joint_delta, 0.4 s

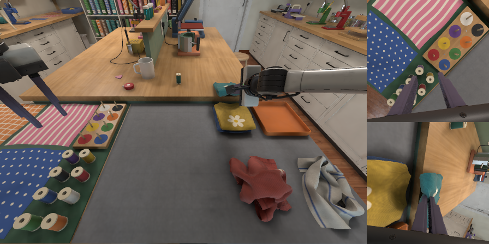R joints 109 43 -122 102 -137 49 -5, 671 -224 926, 80 0 -60, 60 0 80, 5. L joints 105 67 -81 101 100 -110 -93, 423 368 1000, 0 0 -100, 77 -64 0, 49. Torso joints 288. Base. Head 0 46. Camera 151 0 1258, 70 0 -72, 0 -100 0

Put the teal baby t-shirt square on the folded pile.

R508536498574507535504495 B500500500 E500501
